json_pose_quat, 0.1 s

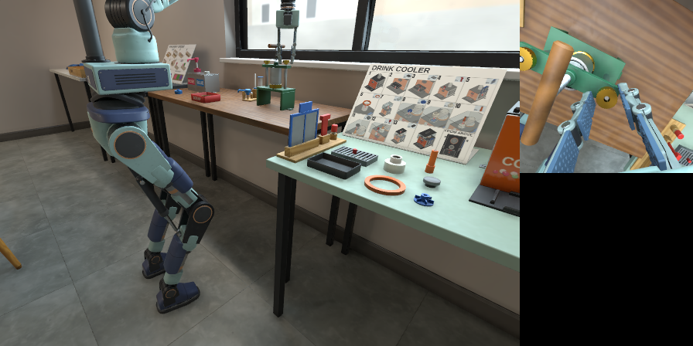R 633 -57 998, 1 0 -100, 76 -65 0, 38. Base. Camera -204 -1029 1036, 53 74 -42, 81 -58 0
{"arm": {"position": [0.633, -0.057, 0.998], "rotation": [0.001, 0.909, 0.417, 0.003], "gripper": 0.038}, "base": [0.000, 0.000, 0.000]}

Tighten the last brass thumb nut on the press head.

{"arm": {"rotation": [0.004, 0.781, 0.624, 0.004]}}
